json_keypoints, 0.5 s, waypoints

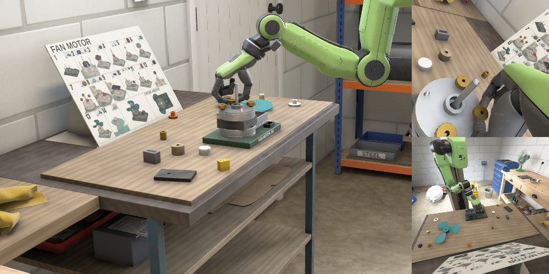R 476 -142 99, 0 0 -100, 100 5 0, 7, tips 16 31 108, 19 62 109, 6 44 70, -10 42 62. Base. Camera 606 1444 491, -4 -96 -29, -100 5 -4
{"arm": {"points": [475.2, -141.8, 218.8, 462.1, -142.2, 98.8, 489.4, -140.9, 98.9], "thumb": [16.3, 30.9, 108.1], "index": [18.9, 62.2, 109.1], "middle": [6.5, 44.4, 69.8], "ring": [-10.2, 41.7, 61.6]}, "base": [0.0, 0.0, 0.000]}

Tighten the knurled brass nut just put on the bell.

{"arm": {"points": [476.0, -141.6, 218.5, 459.9, -142.2, 98.4, 493.1, -140.7, 98.5], "thumb": [15.4, 27.3, 106.7], "index": [19.8, 66.4, 107.5], "middle": [6.5, 44.4, 69.0], "ring": [-10.1, 41.7, 60.9]}}
